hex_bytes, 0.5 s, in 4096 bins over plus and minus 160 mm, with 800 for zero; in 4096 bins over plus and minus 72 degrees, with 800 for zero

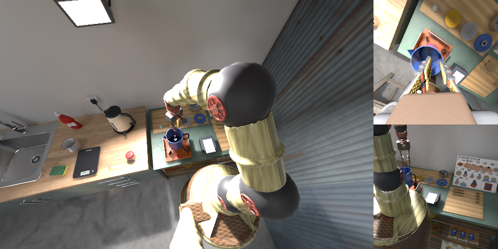R -68 731 405, 0 100 0, 67 0 74, 26. Base. Camera 1899, 0 86 50, 100 0 0

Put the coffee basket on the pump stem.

9CCCD6A8C800800800CCF800800800
